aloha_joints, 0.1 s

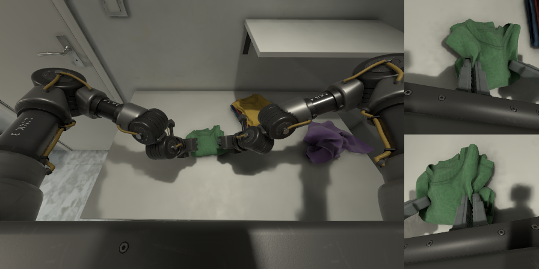R joints 92 28 -122 129 -31 -46 -24, 466 -82 36, 47 42 -78, 30 -90 -31, 6. L joints 84 20 -111 129 -51 -56 0, 455 36 37, 53 -40 -75, -16 -91 38, 5. Torso joints 667. Base. Head 0 54. Camera 123 0 573, 58 0 -81, 0 -100 0
[1.475, 0.342, -1.939, 2.247, -0.894, -0.979, -0.006, 0.04, 1.603, 0.493, -2.130, 2.249, -0.549, -0.804, -0.424, 0.06, 0.667, 0.000, 0.000, 0.000, 0.000, 0.951]

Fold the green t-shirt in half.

[1.458, 0.330, -1.949, 2.251, -0.901, -1.002, 0.005, 0.01, 1.582, 0.496, -2.135, 2.257, -0.537, -0.826, -0.439, 0.05, 0.667, 0.000, 0.000, 0.000, -0.001, 0.949]
